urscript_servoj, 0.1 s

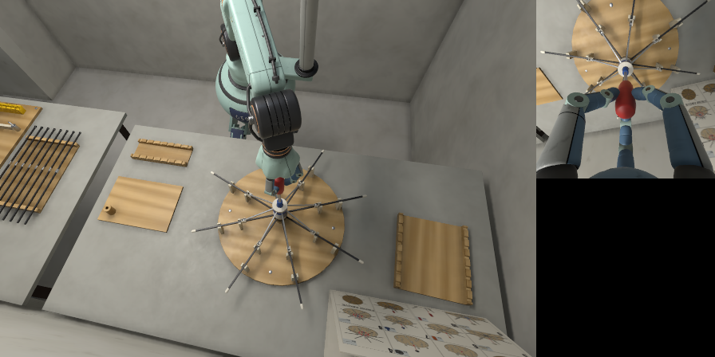R joints -26 17 83 -5 70 -19, 456 218 275, 1 0 -100, 69 72 1, 21, tips 0 -18 146, 16 9 145, -16 10 145. Torso joints 203. Base. Camera 789 296 929, -45 -14 -88, -21 98 -5
servoj([-0.4582, 0.2950, 1.4535, -0.0870, 1.2251, -0.3237])
rq_move(217)
set_thumb([0.000, -0.018, 0.146])
set_index([0.016, 0.009, 0.145])
set_middle([-0.016, 0.010, 0.145])
set_torso([0.203])
set_base([0.000, 0.000, 0.0000])

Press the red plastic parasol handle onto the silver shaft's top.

servoj([-0.4545, 0.3168, 1.4783, -0.0875, 1.1849, -0.3234])
rq_move(244)
set_thumb([0.000, 0.009, 0.129])
set_index([-0.016, -0.010, 0.120])
set_middle([0.017, -0.010, 0.119])
